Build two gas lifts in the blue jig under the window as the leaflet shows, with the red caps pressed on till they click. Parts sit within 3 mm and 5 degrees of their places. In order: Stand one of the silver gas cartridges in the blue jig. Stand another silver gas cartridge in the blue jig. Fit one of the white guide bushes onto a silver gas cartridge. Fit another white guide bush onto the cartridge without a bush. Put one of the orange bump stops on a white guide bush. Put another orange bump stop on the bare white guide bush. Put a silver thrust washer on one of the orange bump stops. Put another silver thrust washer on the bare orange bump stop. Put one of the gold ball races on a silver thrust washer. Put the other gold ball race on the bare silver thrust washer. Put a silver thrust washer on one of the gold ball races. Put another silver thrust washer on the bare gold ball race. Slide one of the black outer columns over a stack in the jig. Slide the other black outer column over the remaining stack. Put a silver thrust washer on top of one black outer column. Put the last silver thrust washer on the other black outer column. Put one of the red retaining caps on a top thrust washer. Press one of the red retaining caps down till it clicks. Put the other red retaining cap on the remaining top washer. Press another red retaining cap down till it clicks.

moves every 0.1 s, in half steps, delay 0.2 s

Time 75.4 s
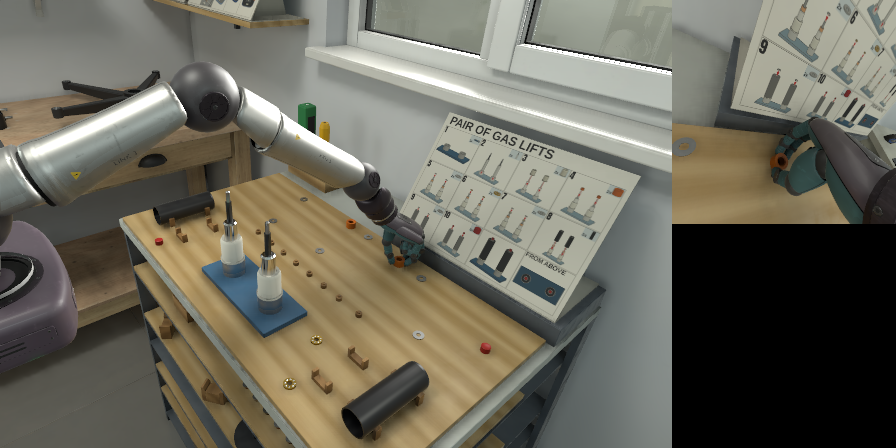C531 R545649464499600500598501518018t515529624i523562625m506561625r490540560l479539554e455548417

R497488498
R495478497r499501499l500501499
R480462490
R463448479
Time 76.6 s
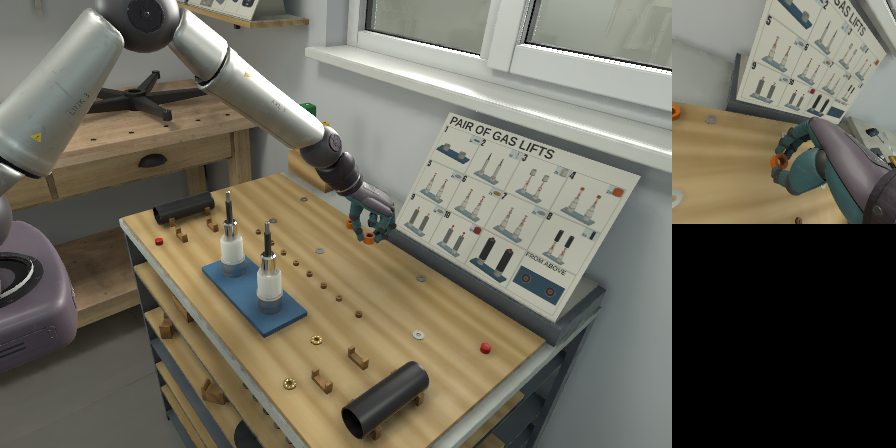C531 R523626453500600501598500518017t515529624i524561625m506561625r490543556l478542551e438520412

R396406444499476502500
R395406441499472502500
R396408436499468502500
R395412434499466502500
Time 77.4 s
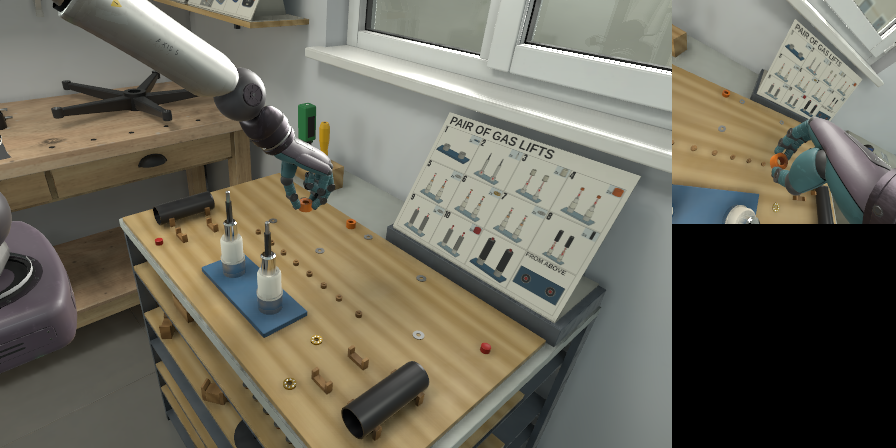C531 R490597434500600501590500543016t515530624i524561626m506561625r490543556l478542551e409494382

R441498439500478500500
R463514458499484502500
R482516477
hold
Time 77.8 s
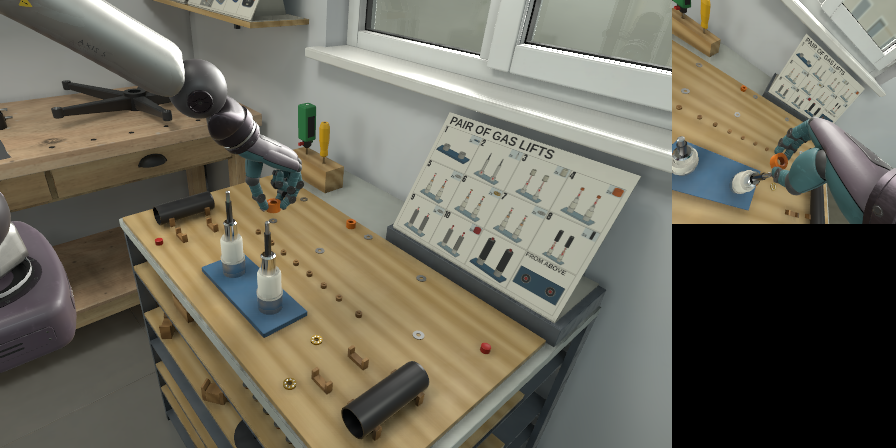C531 R478593423500600501583500555016t515530624i524561626m506561625r490543556l478542551e393491373

hold
R498500496
hold
hold
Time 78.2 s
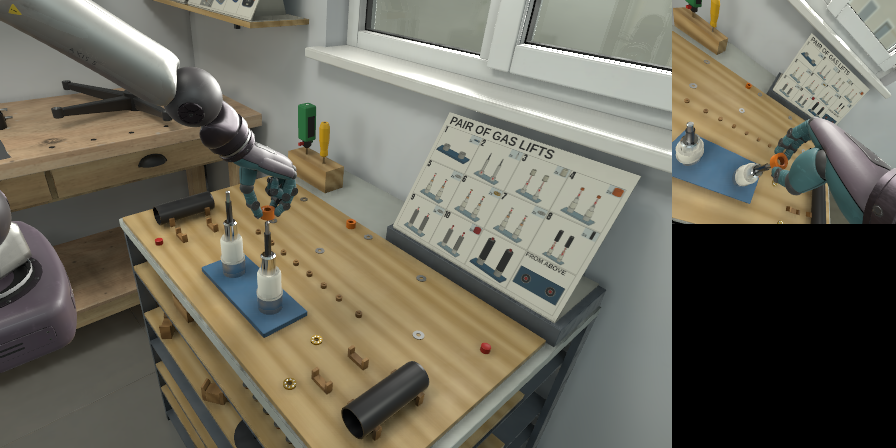C531 R477595421499600500582501558016t515530624i524561626m506561625r490543556l478542551e392491372

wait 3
R498506499
R498512499
R498522499
R499530497
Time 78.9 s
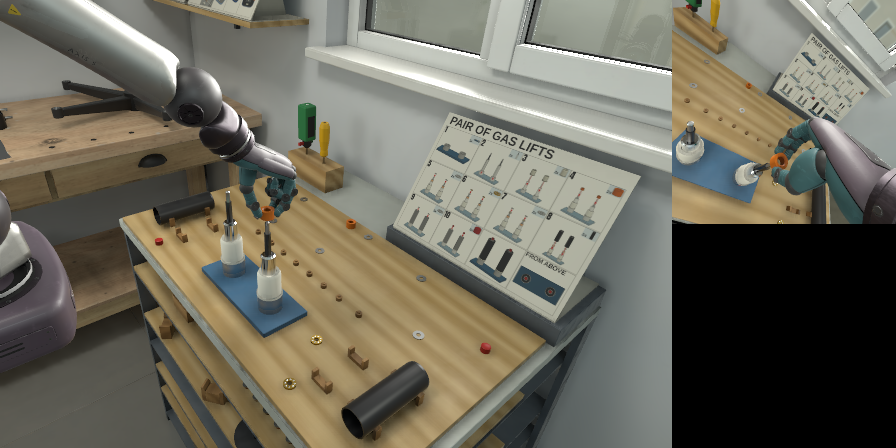C531 R477596421499600500582501558016t515530624i524561626m506561625r490543556l478542551e392491372

R499536497
R499540497
R498546499
R498552499
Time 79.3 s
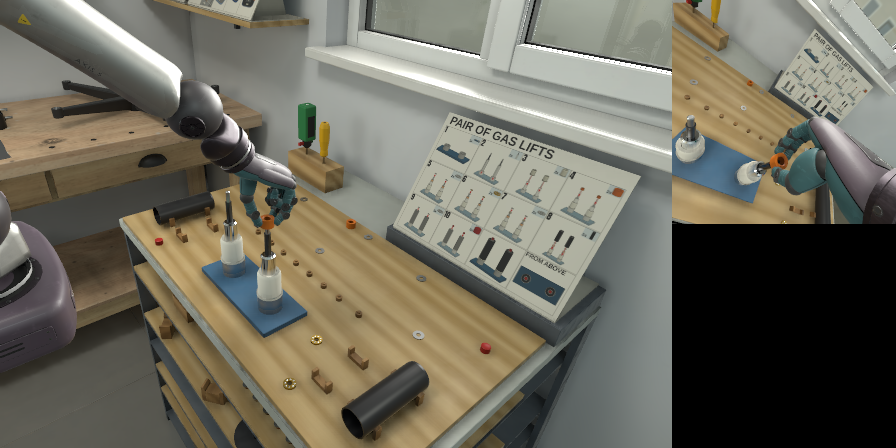C531 R477600420499600500582501558016t515530624i524561626m506561625r490543556l478542551e396491371

R498558499
R499558497498500499500
R498550499
R498538499
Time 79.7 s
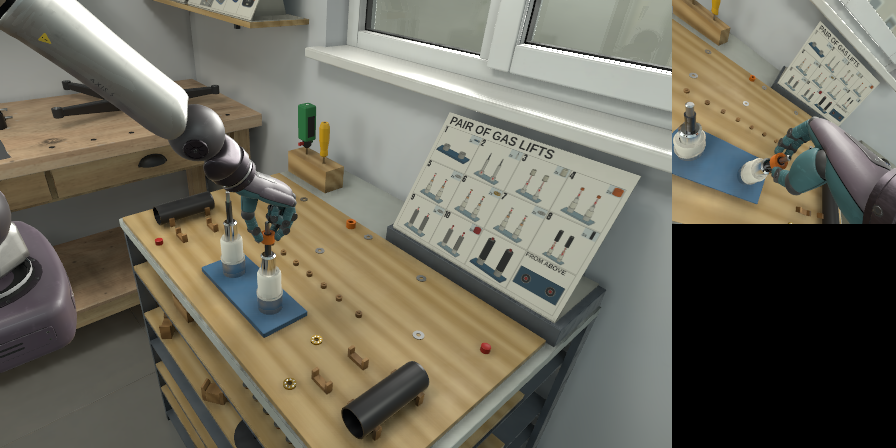C531 R477609420499600500582501558016t516530624i524561626m506560625r490543556l478542551e403493370

R498522499
hold
hold
hold
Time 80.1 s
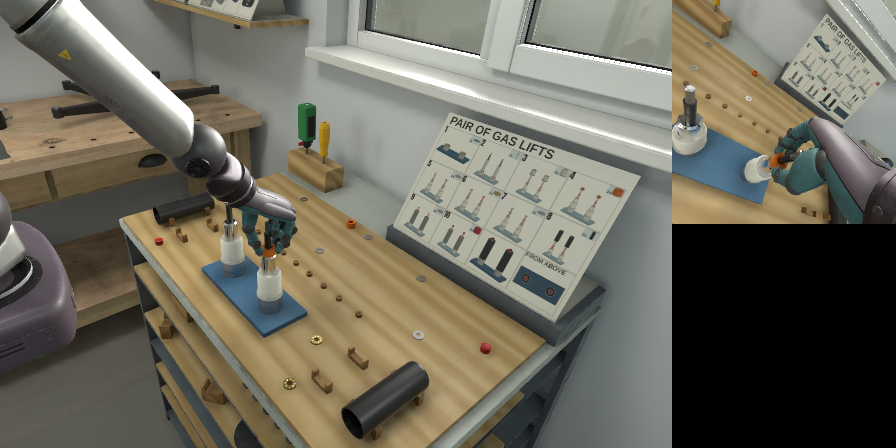C531 R477615420499600499582501558016t515530624i524561626m506560625r490543556l478542551e410494371

Rt500510497i498494498m500495498
Rt500504499i499498499m500498499
Rt500499500i500501500m500501500
Rt500497500i501503500m500503500
Rt500495500i500505500m500505500
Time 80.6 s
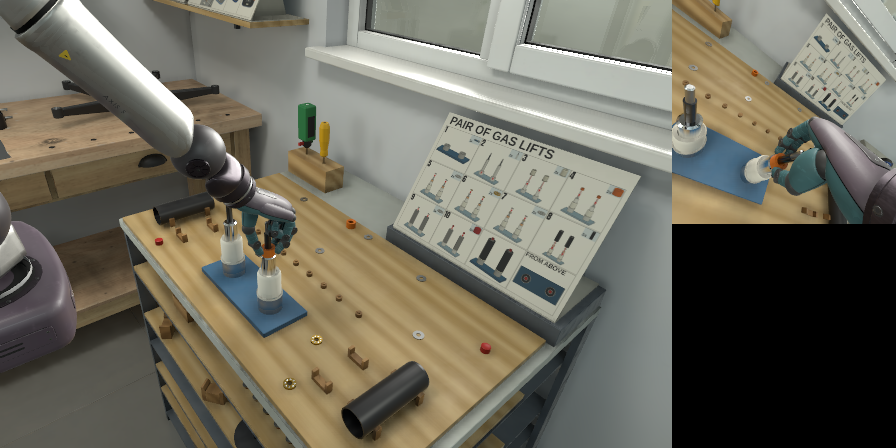C531 R477615420499600499582501558017t515529624i524561625m506560625r490543556l478542551e410494371

Rt500493500i500510500m500510500r500498504l500498504
Rt500496500i499508500m500508500r500499503l500499503
Rt500499500i500504500m500504500r500498506l501498505
Rt500501500
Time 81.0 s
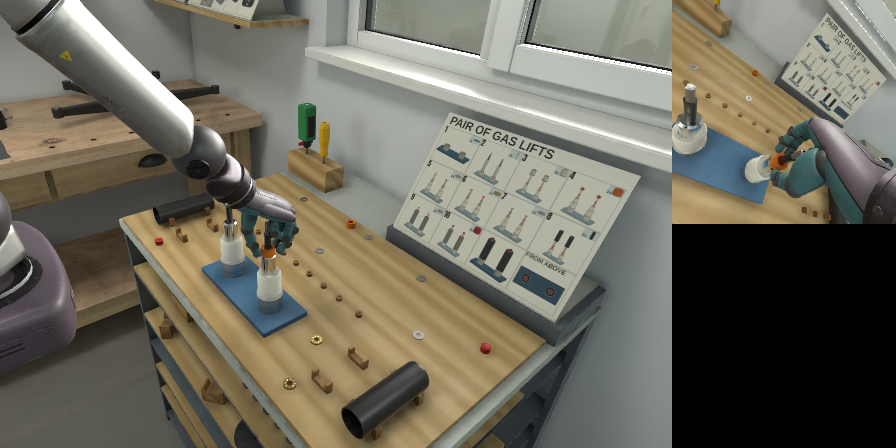C531 R477615420499600499582501558028t515524624i524567626m506566625r490542556l478541551e410495371

Ri500499500l500500502
R499494497r500500502l500500502
R499476497r500500502
R498452499r500500502
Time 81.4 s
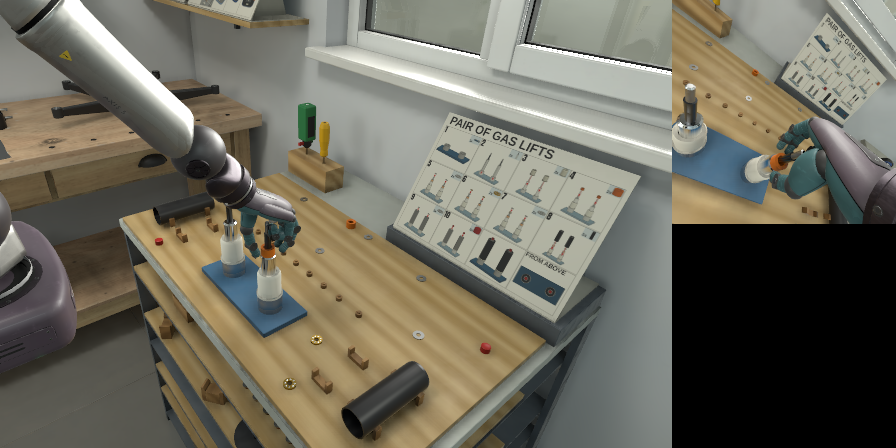C531 R477615420499600499582501558033t515523624i524571626m506570625r490540562l479540556e410494371

R499420502r500500502l500500502
R501400510t500497500i500503500m501503500r500500502
R510410540
R521440572t500498500l501500501
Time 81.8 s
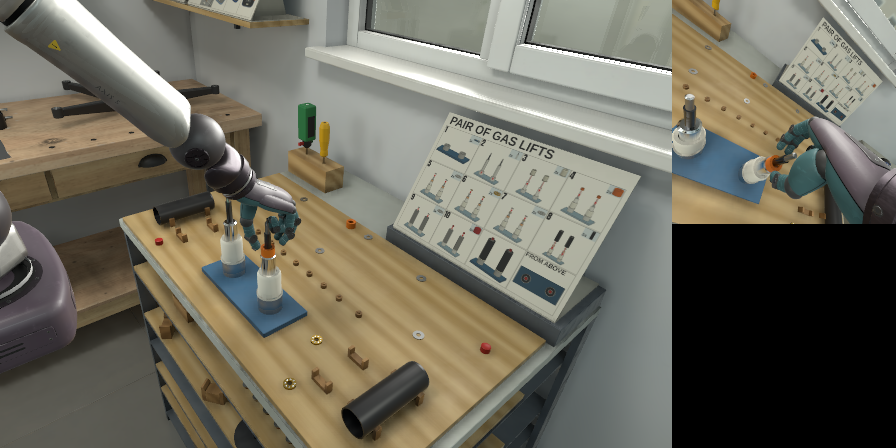C531 R477609421499600499582501558033t515523624i524570626m506570625r490540565l478539558e405493371

R532482603m500501500
R543516619
R550540626
R553554626501500498500
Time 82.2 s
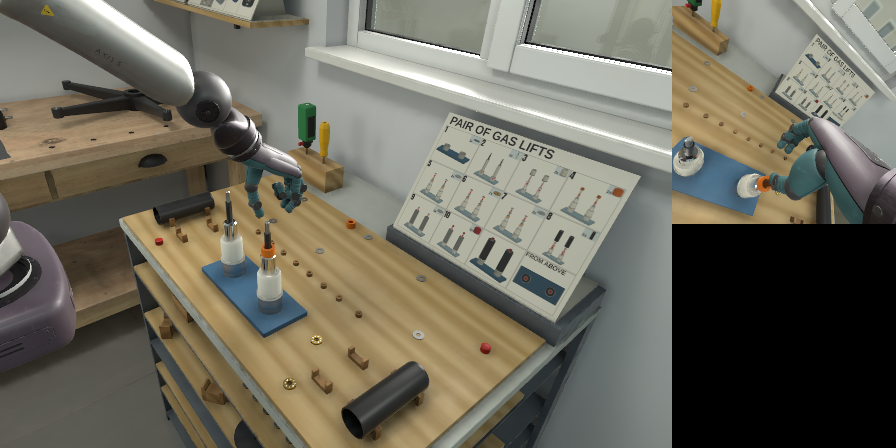C531 R479598429499600499582501558038t515520624i524573626m507573625r490540566l479539560e400492374

R556562621
R559566616
R563568613
R564570612
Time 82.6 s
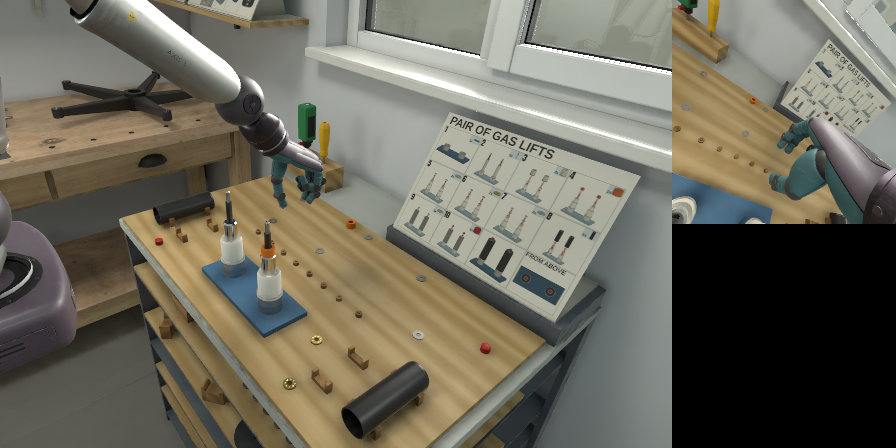C531 R489606452499600499582501558038t515520624i524573626m507573625r490540566l479539560e418499392

R565572610
R565572610
R568570609
R567570611
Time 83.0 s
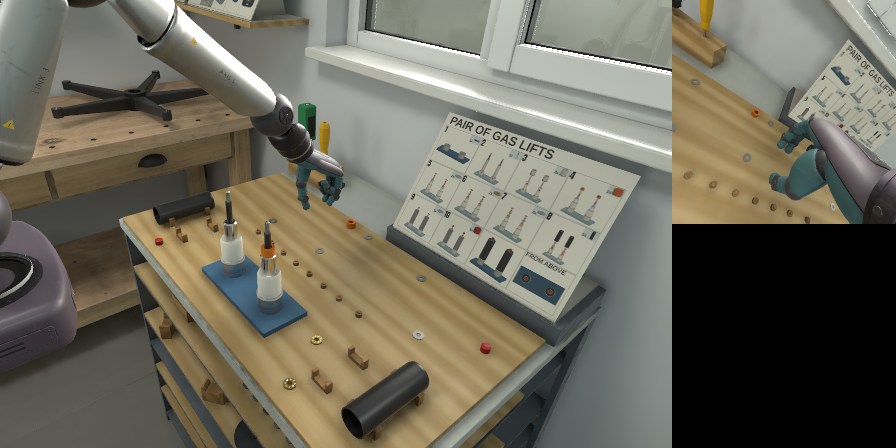C531 R498616468499600499582501558038t515520624i524573626m507573625r490540566l479539560e427507404

R565568610
R562566608503500499500
R556562599
R547558587
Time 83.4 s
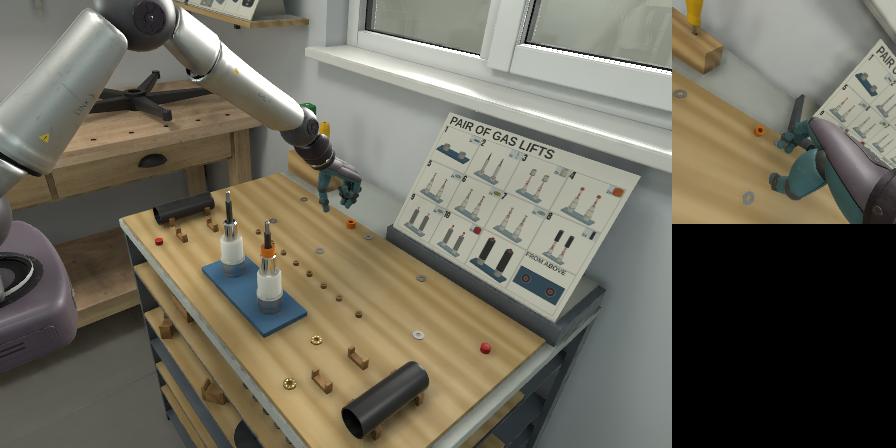C531 R510629488499600499582501558038t515520624i524573626m507573625r490540566l479539560e438527421

R534550562
R521540537
R511526516
hold
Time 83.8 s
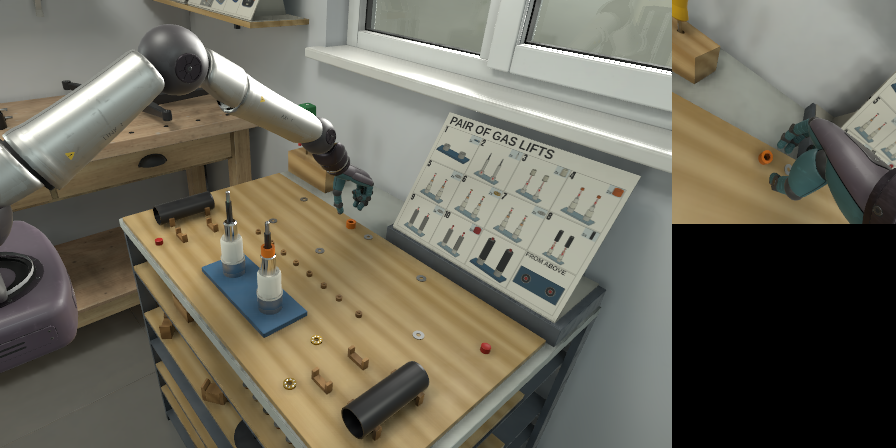C531 R516637500499600499581501558038t515520624i524573626m507573625r490540566l479539560e443539428

hold
hold
hold
hold
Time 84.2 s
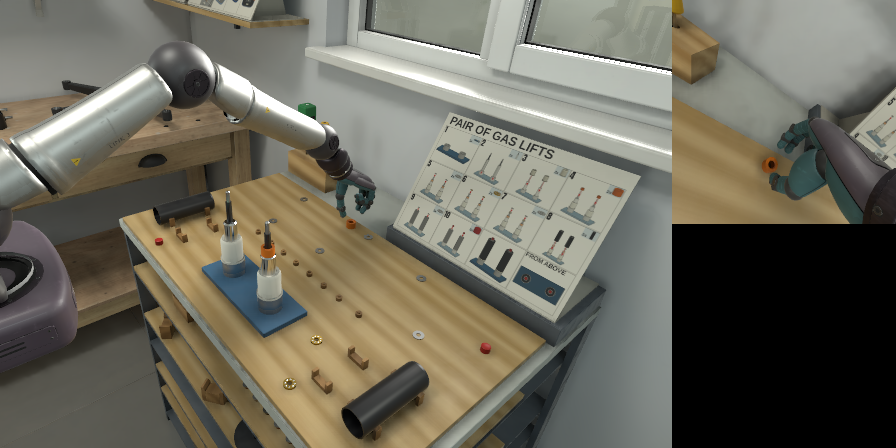C531 R518641503499600500582500558038t515520624i524573626m507573625r490540566l479539560e444544429

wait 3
R498510499
R498522499
R498536499
R498540499
R498536499
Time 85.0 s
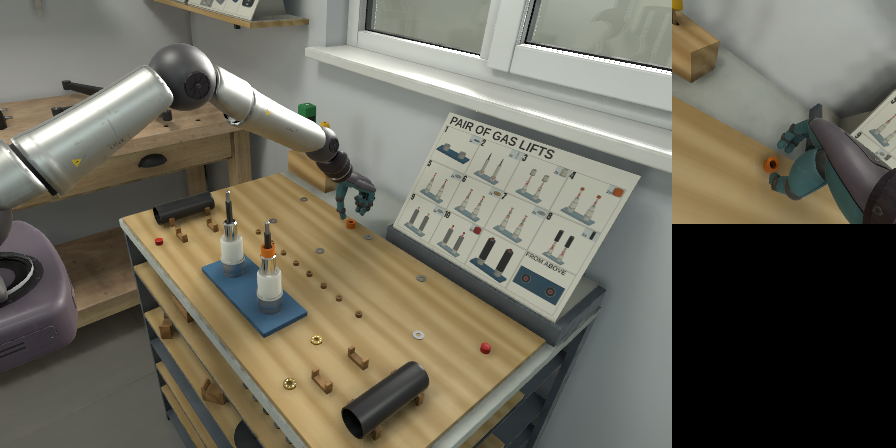C531 R518643503499600500582500558038t515520624i524573626m507573625r490540566l479539560e444545430

R498526499
hold
R499506497
hold
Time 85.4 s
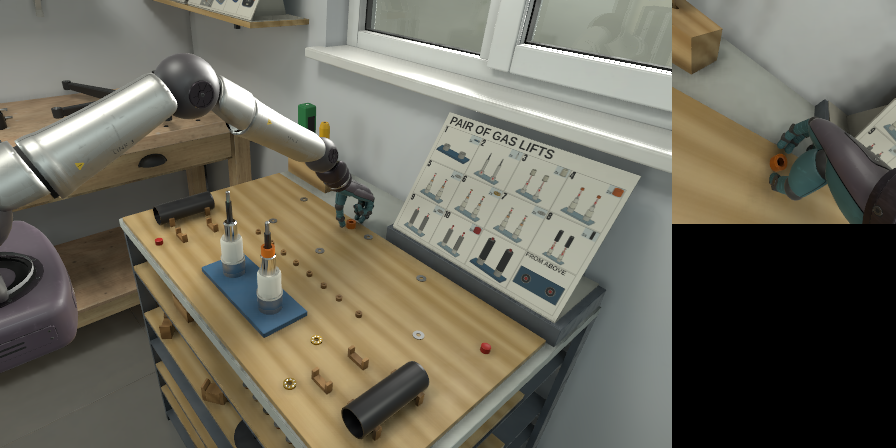C531 R518648503499600500582500558038t515520624i524573626m507573625r490540566l479539560e445548431

Rt500505500i500494500m500495500
hold
Ri500494500m500495500
Rt500504500i500494500m500495500
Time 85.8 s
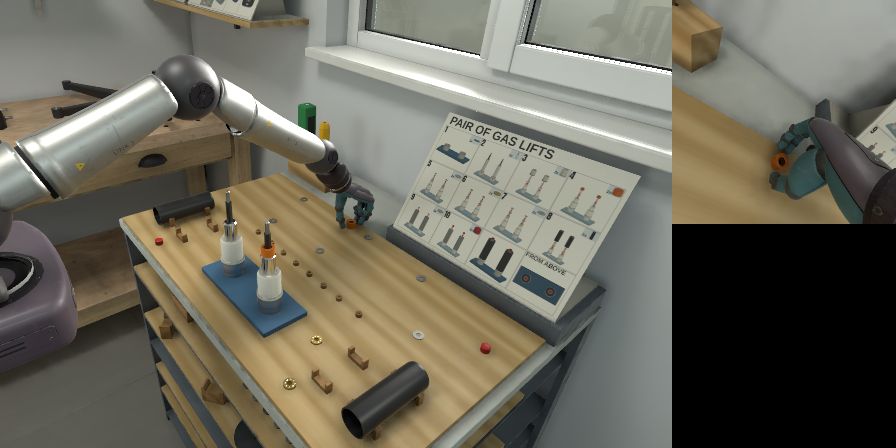C531 R518649503499600500582500558033t515523624i524570626m507571625r490540566l479539560e445549431

Ri500494500m500495500
Rt500503500i500494500m500495500
Rt500504500i500494500m500495500
Rt500504500i500499500m500495500
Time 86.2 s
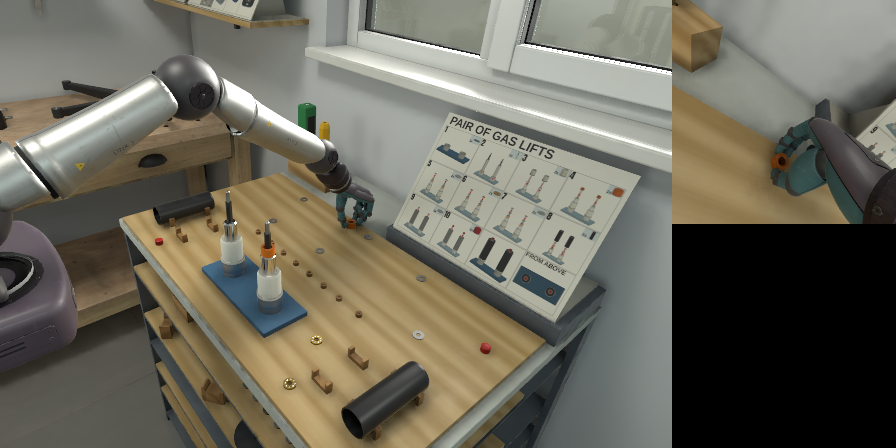C531 R518649503499600500582500558022t515527624i524563626m507565625r490540566l479539560e445549431

Rt500501500i499498499m500499500
Rt500506498i499495498m500498498r500500499l500500499
Rt501511497i499493498m499495498r500500497l500500497
Rt501513496i499493498m499495497
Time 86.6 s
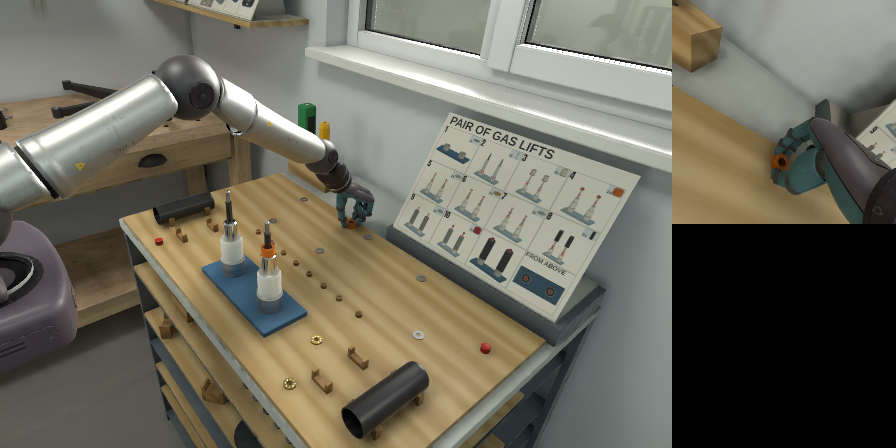C531 R518649503499600500582500558019t515527625i524561626m507562626r490540566l479539560e445549431

Rt502513497i499493498m499494498r500500497l501500497
Rr500500497l501501498
Rt502513497m500494498l501501498
Ri498493498r500500497l500500498
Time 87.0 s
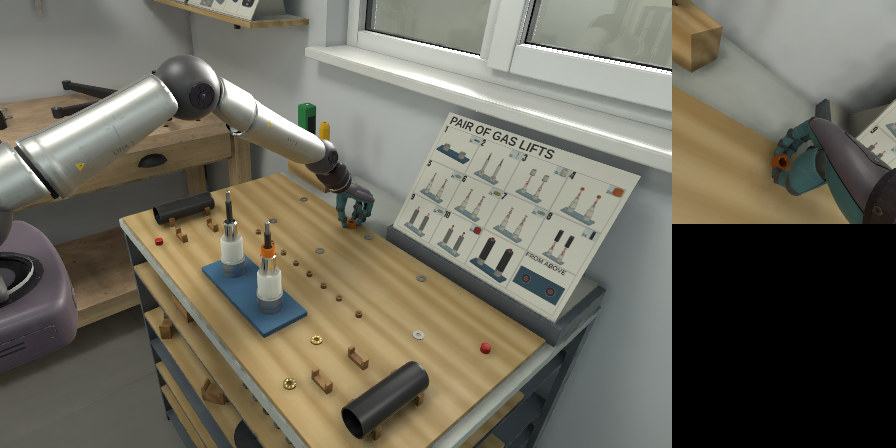C531 R518649503499600500582500558017t515529624i524559625m506562625r490540562l479540556e445549431

Rt501514496l500500498
Rr500500497l500500498
Ri499492497m500493497l500500498
R499496497
R498488496t502514496r499501499l500501499
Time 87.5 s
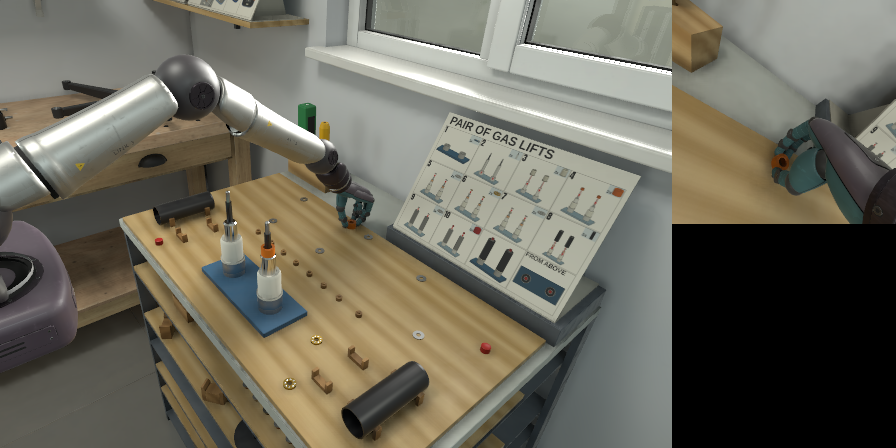C531 R518649503499600500582500558016t515529624i524559626m506562625r490540559l479540553e445549431

R494476494
R482458484
R465442473500498500500i498493498r500501499l500501499
R442426456500494500500
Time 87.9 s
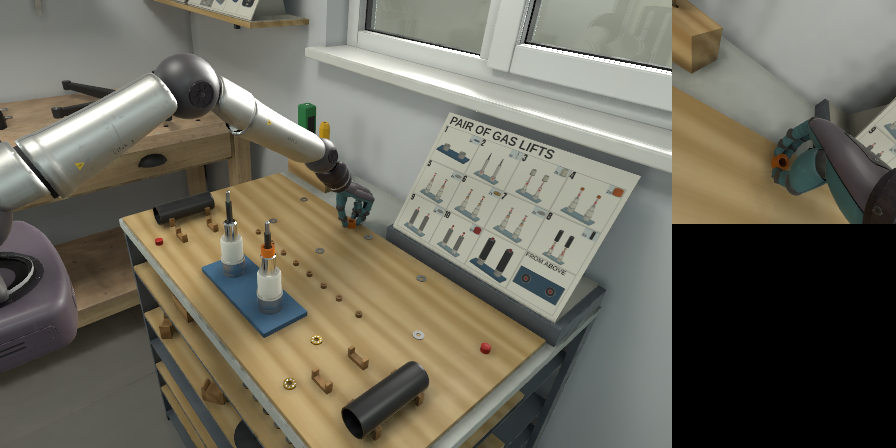C531 R517648503499600500582500558016t514529624i524559625m506562625r490541557l479541552e444548431

R422416444500490500500
R409408435500486500500r500502499
R402406431499484502500
R400404430499484502500
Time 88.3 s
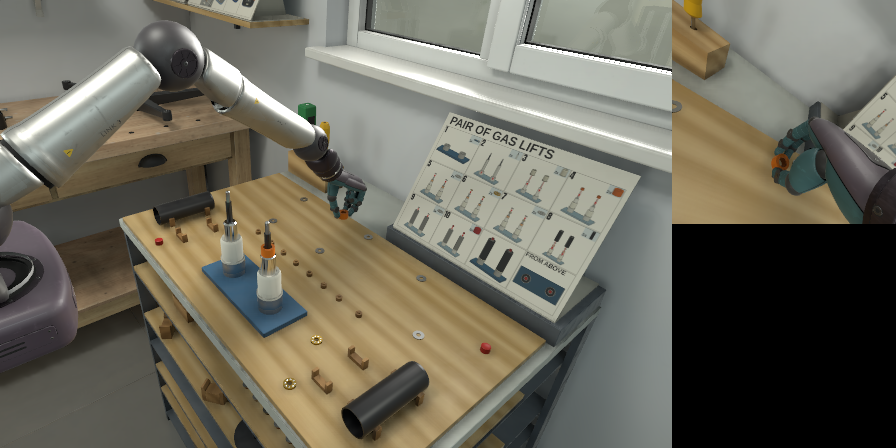C531 R510638498500600500580500560016t514529624i524559626m506562625r490542556l478542551e439534427

R399404429499484502500
R400404427499484502500
R397404427499484502500
R399406424499484502500
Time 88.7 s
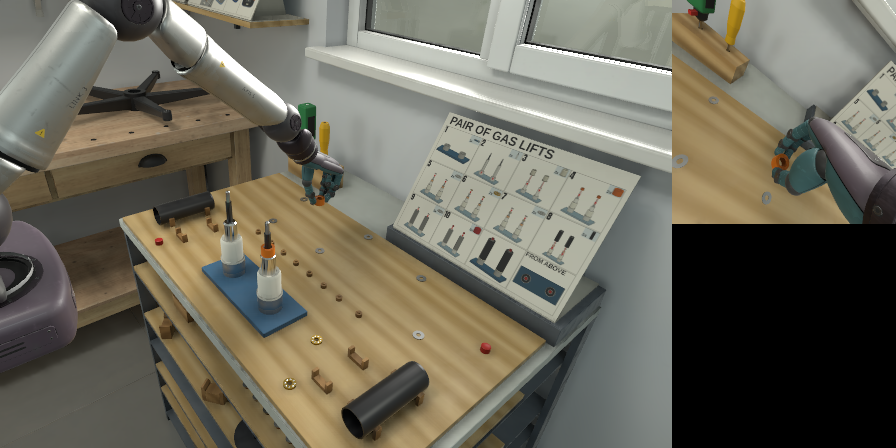C531 R495623487500600500575500566016t514529624i524559626m506562625r490543556l478542551e430515415

R399408424499484502500
R400410418499484502500
R401414413499484502500
R404424406499484502500
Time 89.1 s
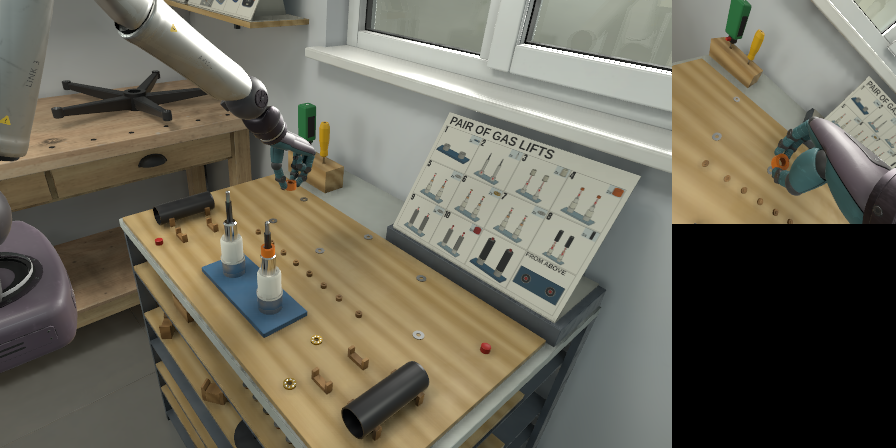C531 R479608476500600500569500572016t514529624i524559626m506562625r490543556l478542551e419501399

R407436401499484502500
R417458400499484502500
R430480406499486502500
R450502426499488502500
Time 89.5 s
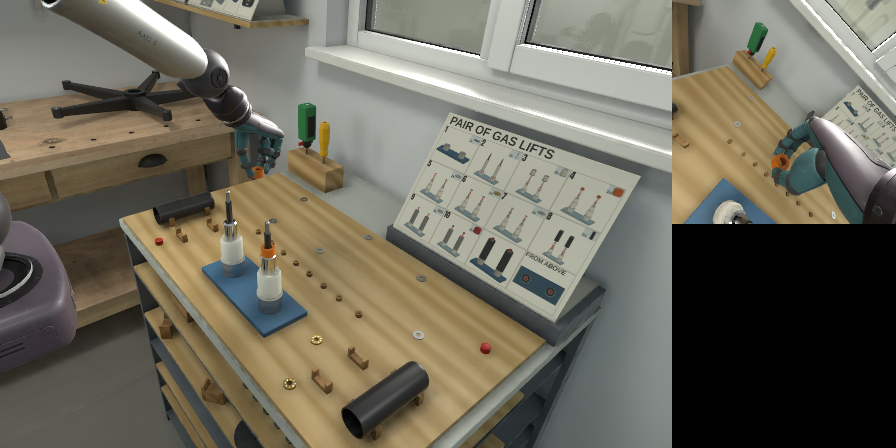C531 R464595462500600500563500578016t514529624i524559626m506562625r490543556l478542551e404493382

R468516449
R485516471
R494510487500498500500t503514496
hold
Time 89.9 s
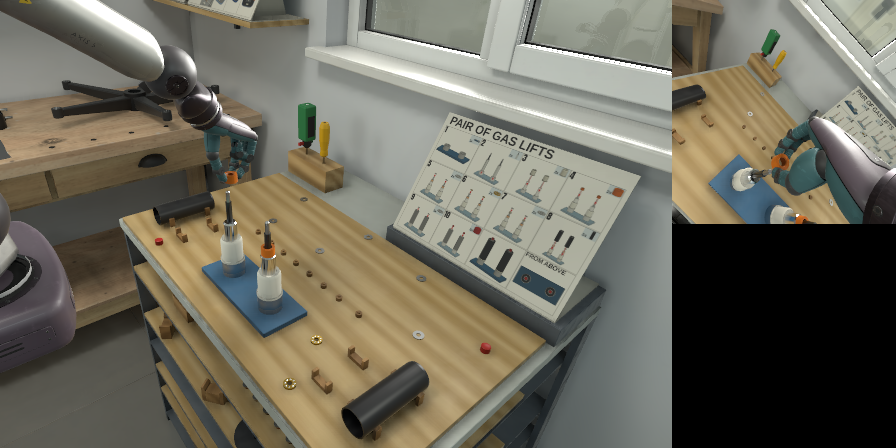C531 R454594449500600500558500582016t514529624i524559626m506562625r490543556l478542551e390491375

R499500497
hold
hold
hold
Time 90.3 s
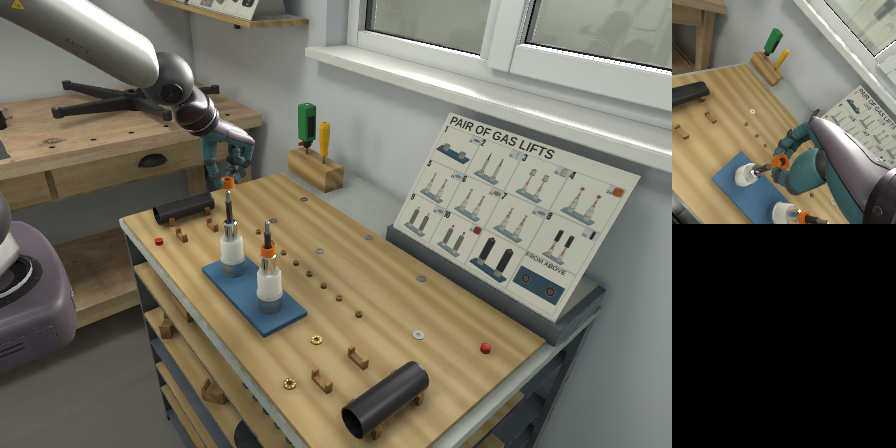C531 R454595448500600500557500582016t515529624i524559626m506561625r490543556l478542551e389491375

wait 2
R499506497
R498512496
R498522496
R497528498
R498536499
R499540497
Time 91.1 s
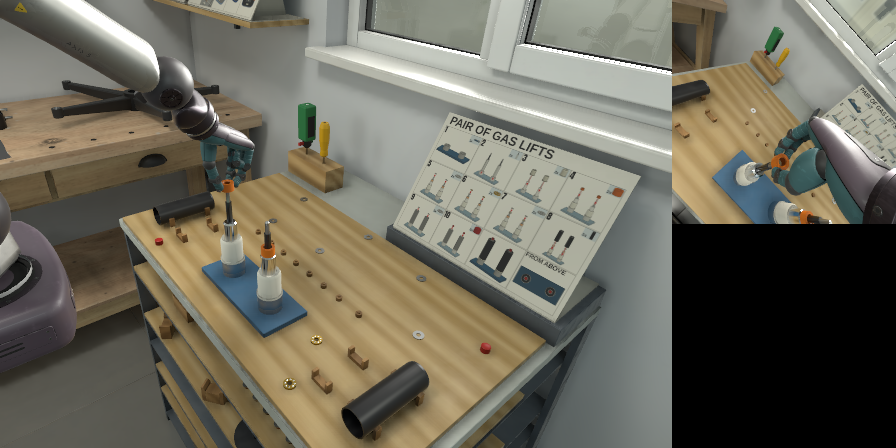C531 R454597447499600500557500582016t515529624i524559626m506561625r490543556l478542551e391491375

R499546497
R499552497
R498558499
R499560497
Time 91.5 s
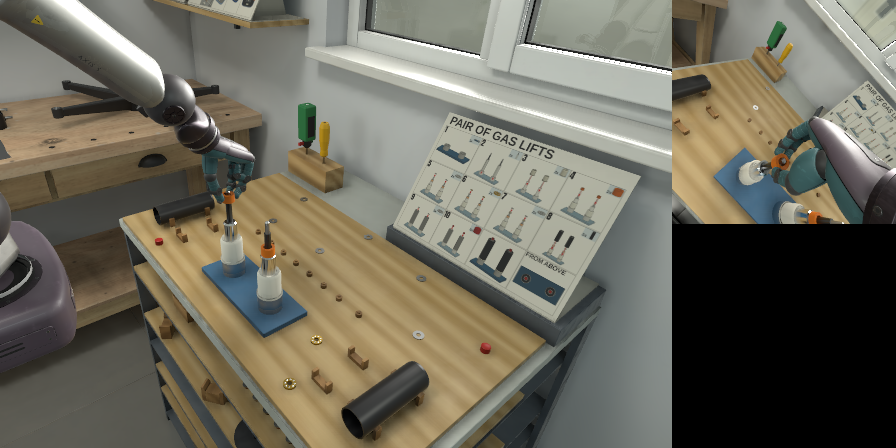C531 R453604447499600500557501582016t515529624i524559626m506561625r490543556l478542551e397491375

R498552499
R499538497
hold
R499510497
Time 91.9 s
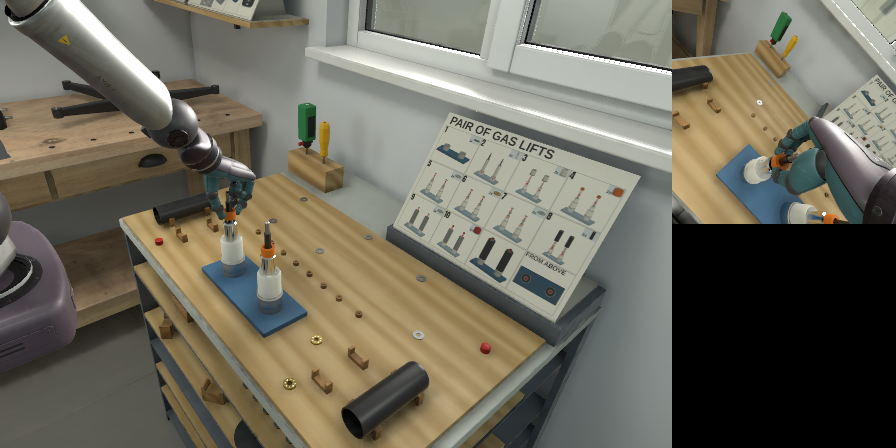C531 R454614448499600500557501582016t515529624i524559626m506561625r490543556l478542551e408494378

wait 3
R499500497t501507498i499496499m500497499
Rt500501500i500499500m500499500
Rt500498500i500502500m500502500
Rt500496500i500504500m500504500
Rt500493500i500511500m500508500r500499502l500499501
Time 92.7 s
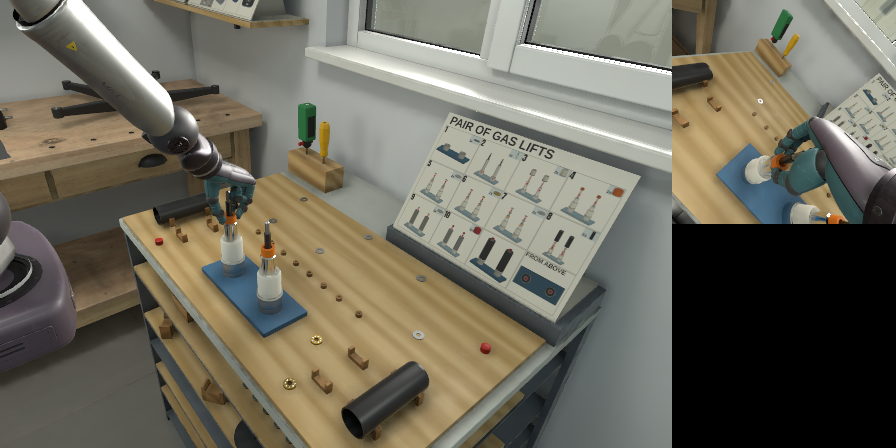C531 R454615448500600500557500582018t515528624i524560626m506562625r490543556l478542551e409494378

Ri500511499m500508500r500496504l501497503
Rt500499500i500506499m500505500r500499505l500499504
Rm500501500r500499503l500499503
Rr500501504l500501504
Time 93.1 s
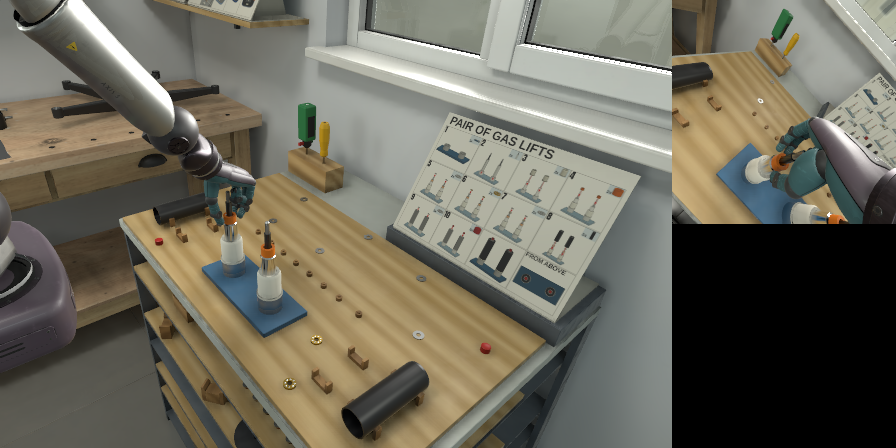C531 R454615447500600500557500582032t515522624i524569626m506569625r490542558l478541552e409494378

Rr500500504l501499504
R498486499l501499504
R498462499r500500502
R498436499
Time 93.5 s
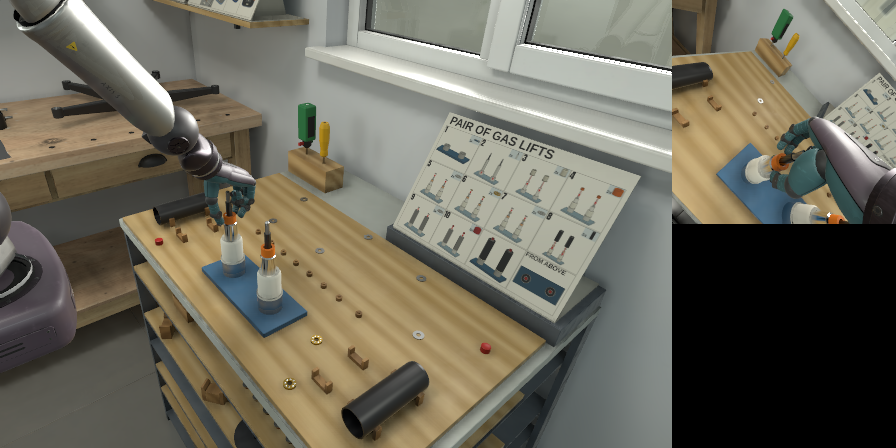C531 R454615447500600500557500582033t515523624i524571625m506570625r490541563l478540557e409494378

R499416497r500499501
R499410497r500499501
R499412497
R498428499
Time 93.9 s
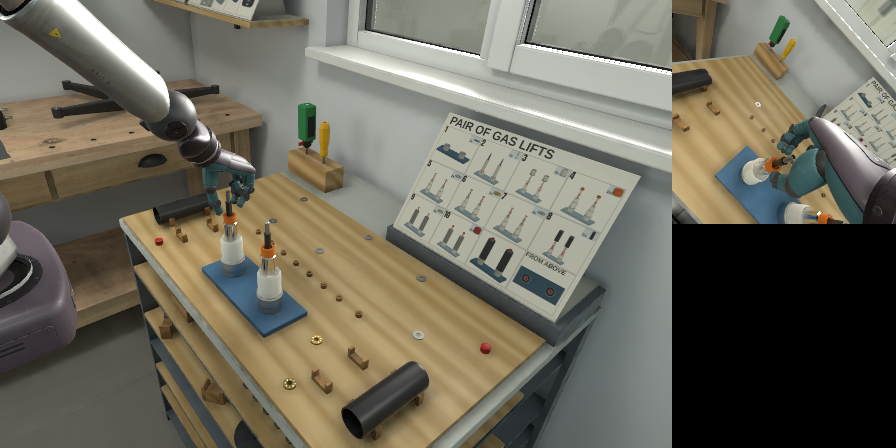C531 R454607448500600500557500582032t515523624i524571625m506570625r490541565l479539559e401492376

R500454500
hold
R501492498
hold
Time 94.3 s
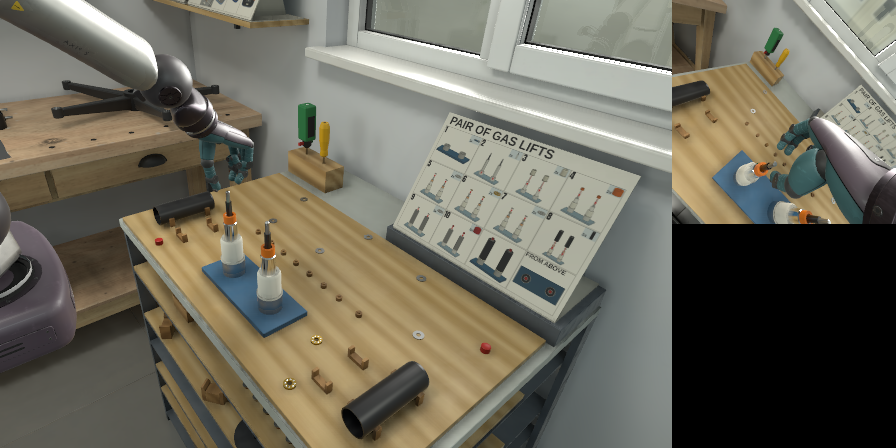C531 R453595448500600500557500582032t515523624i524571625m506570625r490540566l479539559e389491375

hold
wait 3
R499502497
hold
hold
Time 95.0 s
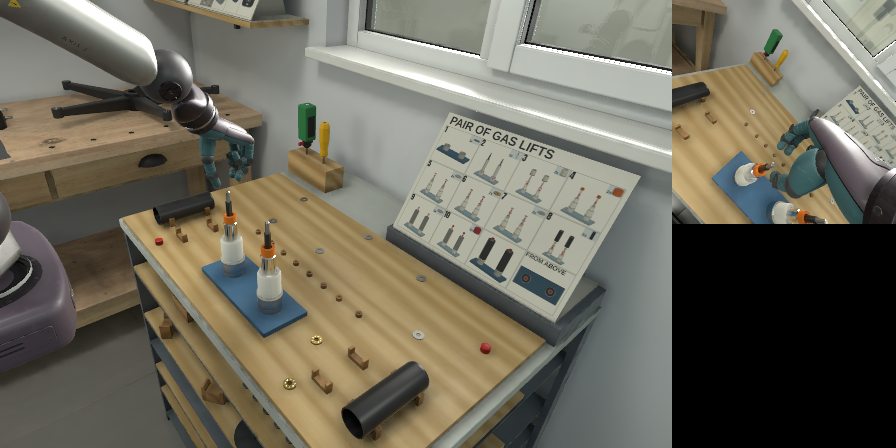C531 R454594448500600500557500582032t515523624i524571625m506570625r490540566l479539559e388491375

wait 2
Rt500499500i500501501
Rt500492502i499510503m499492496
Rt499479502i496519502m499481479
Rt500471499i496528499m499475460
Rt501474497i495524496m500484459
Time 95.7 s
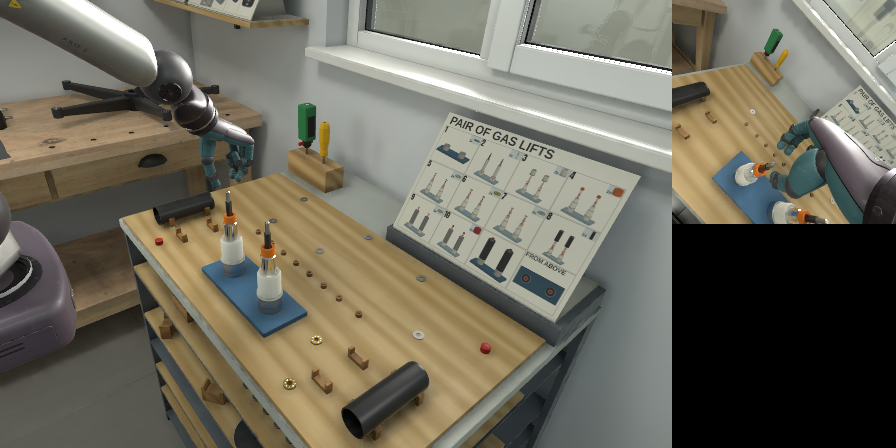C531 R454595447500600500557500582035t515521625i524574627m506568624r490540566l479539559e389491375

Rt501484497i498515497m500494474
Rt500493498i496505498m501499489
Rm501500496
hold
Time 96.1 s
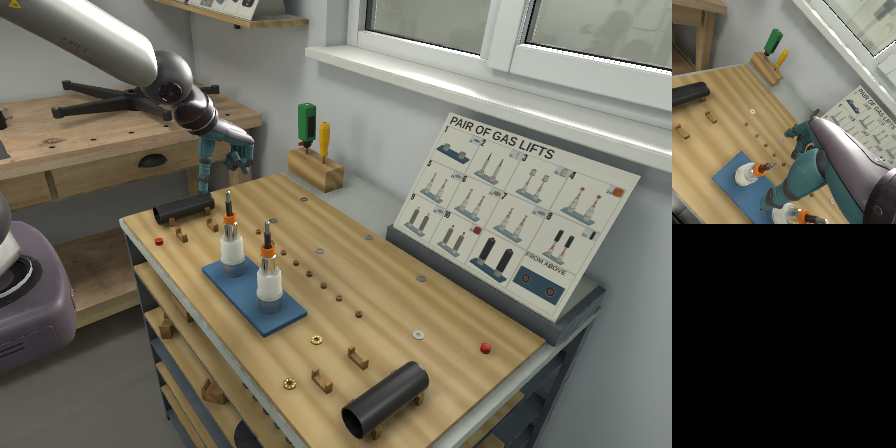C531 R454595447500600500557500582069t515490624i518603625m505544579r490540566l479539559e389491375

R501502506t500511501i499489501
R501510517t500516500
R501518536t500516497i500487500
R500528557t500512490i500487489
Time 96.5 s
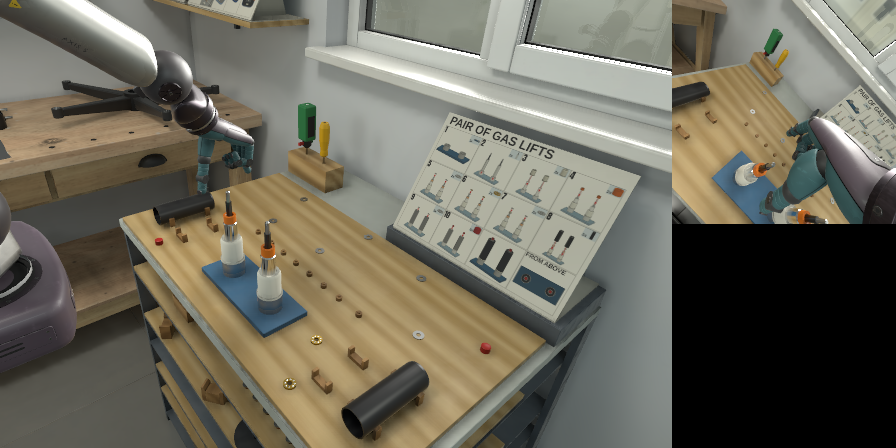C531 R454595448500600500557500582068t515491623i515602625m506544575r490540566l479539559e389491375

R499538573t500512484i500486484
R502548587t501510487i501489485
R506560587t501513492i501490492
R512568586t501511497i501490498
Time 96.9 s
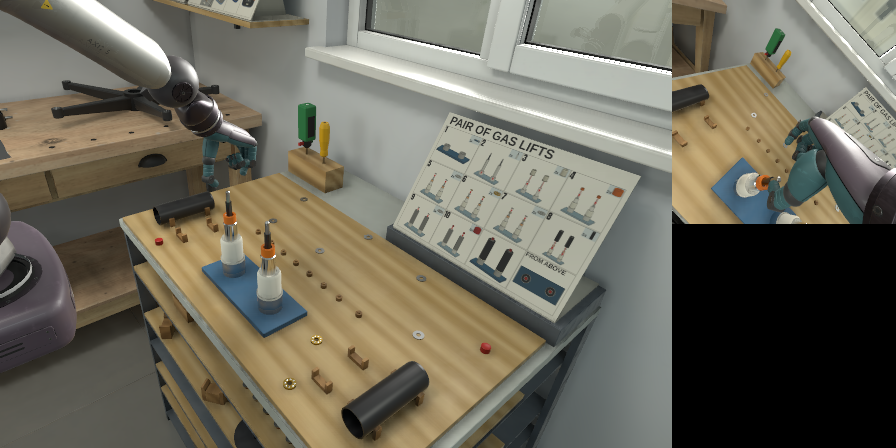C531 R454599455499600500557501582037t516511615i515581615m506544575r490540566l479539559e398492377

R518572580t501505499i501494500
R522576578i500496500
R526576575t500499500i500498500
R528578575
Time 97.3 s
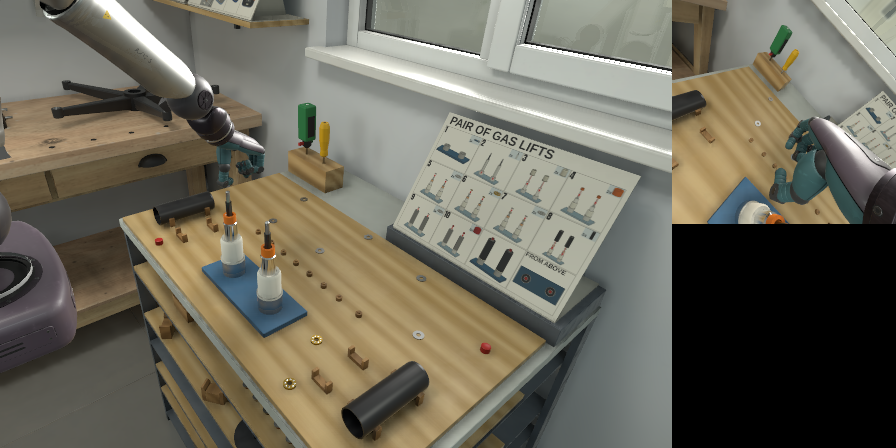C531 R456609469499600500557501582018t517524607i517570608m506544575r490540566l479539559e409495391

R528576575i500498499
R528576575t500504499i501495498m500500498r500500499l500500499
R527576577t500502499i500499499m500500499r499500500l500501500
R527576577t500502500i500502501r500500501l500500501
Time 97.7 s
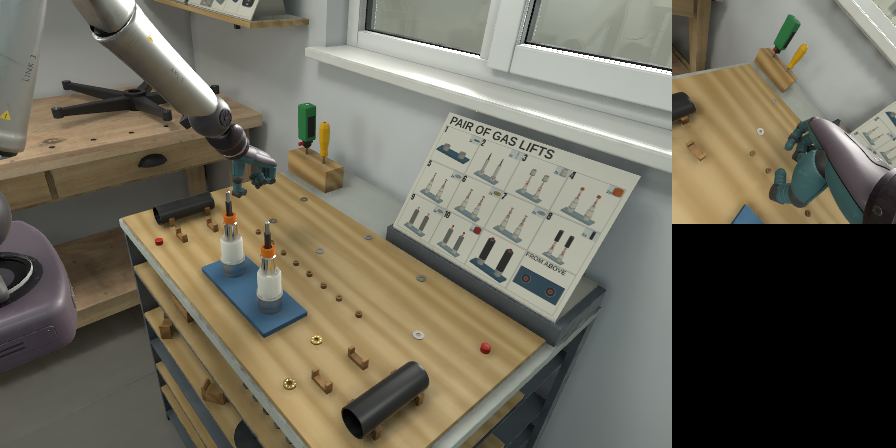C531 R460621481499600499557501582018t517523607i517568608m506544575r490540566l479539559e416503408

R527574574m500500501r500500501l500500501
R523570572
R521564563
R516558553
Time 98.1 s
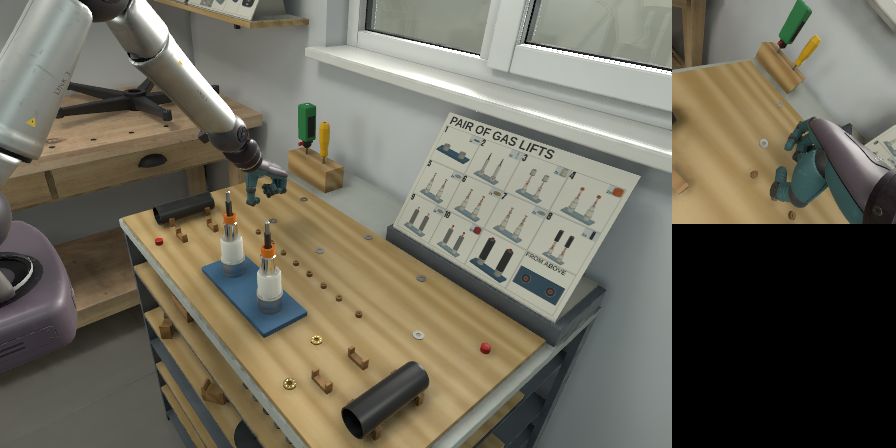C531 R465635495499600499557501582015t517526606i517568608m506544574r490540566l479539560e422517425

R511550538
R507540523
R502528511
hold
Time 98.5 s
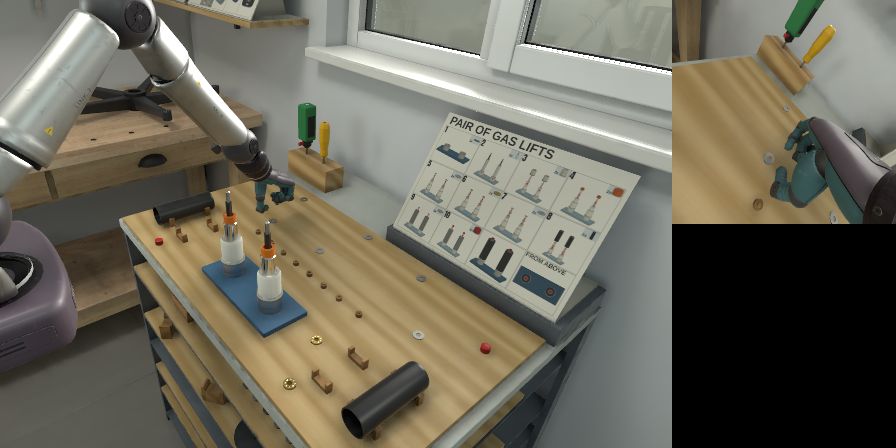C531 R467643503499600499557501582015t517526606i517568608m506544574r490540566l478539560e424524431

hold
R501500498
hold
hold
